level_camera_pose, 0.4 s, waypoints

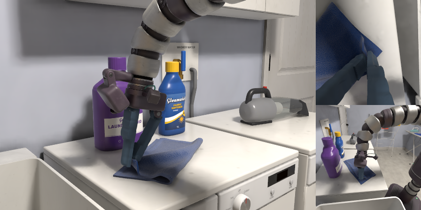R -76 274 733, -17 98 -11, -81 -20 -55, 3. Camera 1156, 0 18 98, 100 1 0
R481569433483598489419480445003

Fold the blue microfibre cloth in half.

R481569433483598489419480445000
